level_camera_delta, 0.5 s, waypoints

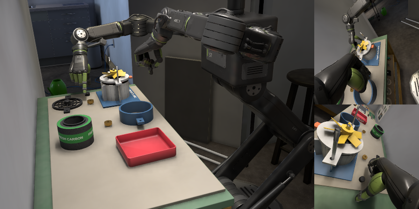R -320 441 1299, 4 100 0, 4 0 -100, 70, tips 16 -11 123, 16 105 124, 6 43 78, -10 40 66, -22 39 59. L -39 335 1135, -1 100 1, 79 1 -61, 0, tips 21 -44 80, 18 -46 124, 6 -44 74, -10 -40 66, -22 -39 60. Base. Camera 486, -2 38 93, 100 4 0

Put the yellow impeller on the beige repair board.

R500480500501510501478t500516501i499486501m500501497r500500500l500500500 Lt500499500i500499501m500500500r500500500l500500500 B500500500
